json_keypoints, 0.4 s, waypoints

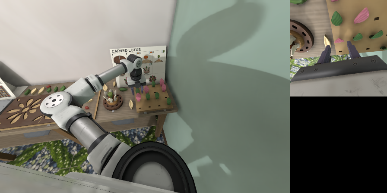R 691 137 901, -5 -3 -100, 42 -91 0, 52. Base. Camera 247 12 1389, 64 11 -76, 16 -99 0
{"arm": {"points": [696.9, 140.5, 1020.4, 676.2, 170.1, 900.4, 706.4, 104.4, 900.8]}, "base": [0.0, 0.0, 0.000]}

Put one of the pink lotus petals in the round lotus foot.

{"arm": {"points": [696.9, 135.3, 985.7, 679.4, 167.9, 866.0, 702.0, 99.2, 865.8]}, "base": [0.1, 0.3, 0.000]}
